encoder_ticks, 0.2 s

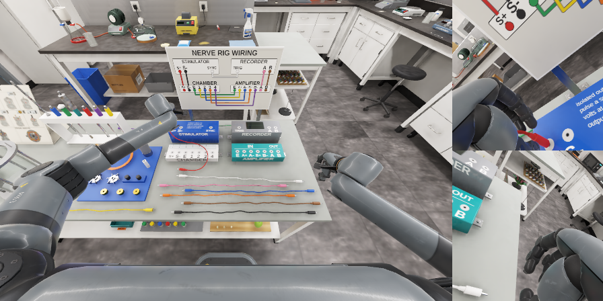R joints -21 67 -11 130 19 -63 67, 446 -377 112, -1 0 -100, 93 -37 0, 9, tips 17 28 107, 26 64 109, 6 44 75, -13 40 67. L joints 45 47 -54 80 24 -59 59, 729 270 136, 11 13 -99, -98 -16 -13, 17, tips 15 -30 123, 25 -62 125, 6 -66 124, -13 -40 64. Torso joints 714. Base. Head 0 52. Camera 126 -1 662, 62 0 -79, 0 -100 0
1809,2812,1926,3531,2268,1327,2812,9,17,28,107,26,64,109,6,44,75,-13,40,67,2565,2583,1439,2963,2318,1380,2719,17,15,-30,123,25,-62,125,6,-66,124,-13,-40,64,714,0,0,2048,2048,2639

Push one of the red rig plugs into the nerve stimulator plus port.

1809,2812,1926,3530,2268,1328,2812,9,17,29,107,26,64,109,6,44,74,-13,40,67,2567,2585,1442,2966,2321,1375,2717,27,16,-25,124,26,-69,125,6,-68,125,-13,-40,66,714,0,0,2048,2048,2639
